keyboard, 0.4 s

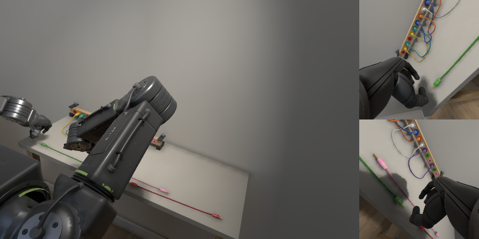R -154 598 634, 30 95 -11, 36 0 93, 10, tips 15 23 90, 14 56 91, 5 37 62, -8 34 55, -18 33 50. L -469 594 753, -31 94 12, -36 0 -93, 10, tips 14 -23 91, 14 -55 92, 5 -36 62, -8 -34 56, -18 -33 50. Base. Camera 647, 8 50 86, 99 -16 0

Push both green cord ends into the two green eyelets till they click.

R> a3 w2 L> a3 f2 w2 B 1 1 0.0
